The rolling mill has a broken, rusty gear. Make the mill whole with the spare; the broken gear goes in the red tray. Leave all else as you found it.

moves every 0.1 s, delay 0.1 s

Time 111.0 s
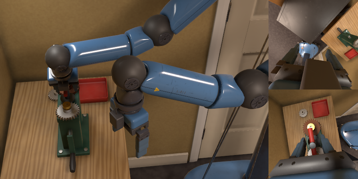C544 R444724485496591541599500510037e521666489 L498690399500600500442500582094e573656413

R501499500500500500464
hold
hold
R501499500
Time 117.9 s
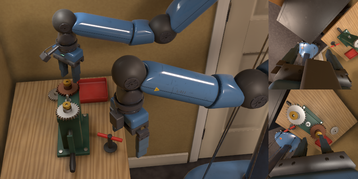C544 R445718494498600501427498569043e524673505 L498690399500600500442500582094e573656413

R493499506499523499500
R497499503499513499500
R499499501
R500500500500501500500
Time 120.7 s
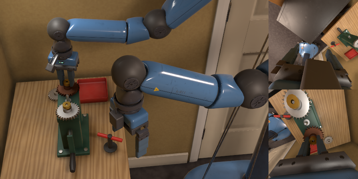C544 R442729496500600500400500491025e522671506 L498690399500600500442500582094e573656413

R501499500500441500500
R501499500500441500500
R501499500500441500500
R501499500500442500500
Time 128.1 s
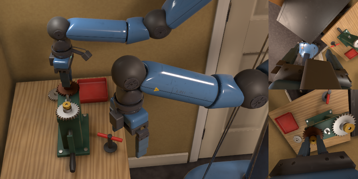C544 R442728496500600500514500401025e522671506 L498690399500600500442500582094e573656413

R501499500500442500500
R501499500500442500500
R501499500500442500500
R501499500500443500500
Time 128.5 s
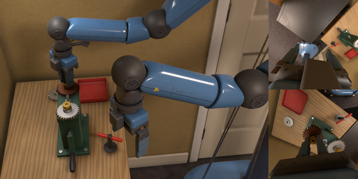C544 R442728496500600500585500448025e522671506 L498690399500600500442500582094e573656413

R501499500500443500500
R501499500500442500500
R501499500500442500500
R501499500500442500500
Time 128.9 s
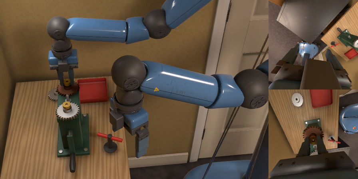C544 R442728496500600500595500532025e522671506 L498690399500600500442500582094e573656413

R501499500500442500500
R501499500500444500500
R501499500500449500500
R501499500500457500500
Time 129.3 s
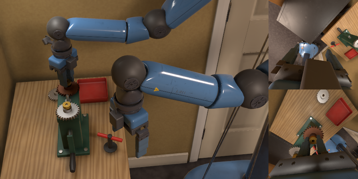C544 R442727496500600500538500593025e522671506 L498690399500600500442500582094e573656413

R501499500500474500500
hold
hold
hold
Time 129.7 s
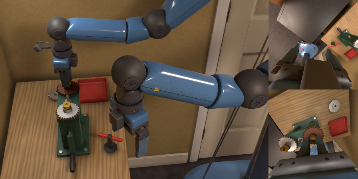C544 R442727496500600500507500600025e522671506 L498690399500600500442500582094e573656413

R501499500500500500510
hold
hold
hold
hold
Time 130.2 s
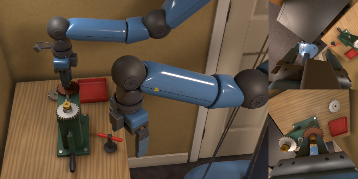C544 R442727496500600500506500600035e522671506 L498690399500600500442500582094e573656413

hold
R500500500500510500500
R500500500500526500500
R500500500500540500500
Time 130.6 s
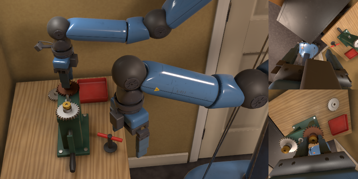C544 R443728496500600500524500597035e522671506 L498690399500600500442500582094e573656413

R500500500500549500500
R500500500500552500500
R501500500500553500500
R501500500500554500500
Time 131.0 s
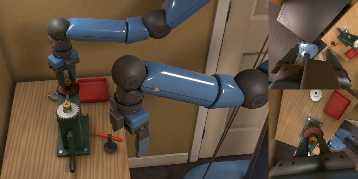C544 R442728496500600500585500552035e522671506 L498690399500600500442500582094e573656413

R500500500500554500500
R500499500500554500500
R500499500500554500500
R500500500500554500500
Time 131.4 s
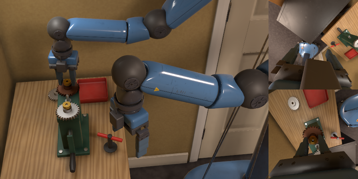C544 R442728496500600500596500473035e522671506 L498690399500600500442500582094e573656413

R500500500500554500500
R501499500500554500500
R501499500500553500500
R500500500500553500500
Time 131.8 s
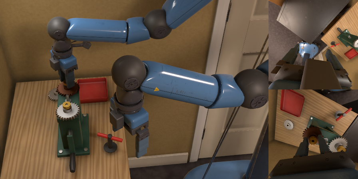C544 R443728496500600500546500411035e522671506 L498690399500600500442500582094e573656413

R500500500500554500500
R500499500500554500500
R500499500500554500500
R500500500500554500500
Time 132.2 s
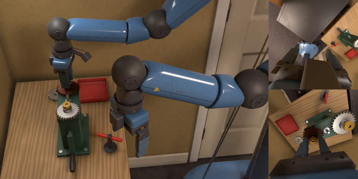C544 R442728496500600500466500406035e522671506 L498690399500600500442500582094e573656413

R501500500500554500500
R501499500500554500500
R501499500500553500500
R500500501500550500500
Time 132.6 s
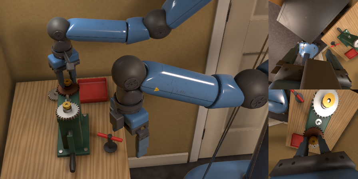C544 R443728496500600500408500460035e522671506 L498690399500600500442500582094e573656413

R500500501500546501500
R500499500500533501465
R500500500499515500500
hold
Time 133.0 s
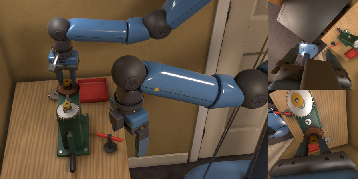C544 R442728496500600500400500508035e522671506 L498690399500600500442500582094e573656413

hold
R501499500
hold
R501499500500490500500
